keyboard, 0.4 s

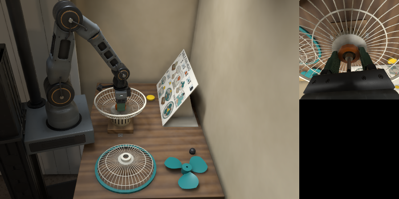R -106 766 1066, -1 100 0, -15 0 99, 54. Base. Camera 901, 3 56 83, 100 -5 0

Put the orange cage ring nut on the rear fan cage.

> d1 s1 e51 x5
